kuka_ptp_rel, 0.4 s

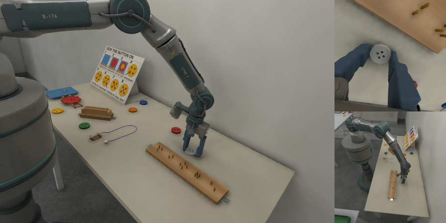R joints 45 75 66 7 44 -49, 509 -446 15, 0 11 -99, 1 99 11, 48. Torso joints 338. Base. Camera -160 -710 552, 77 44 -46, 53 -84 9

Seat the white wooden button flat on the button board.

PTP_REL {A1 0.99, A2 -5.41, A3 3.85, A4 -0.93, A5 2.01, A6 -5.46}
GRIP(38.6)
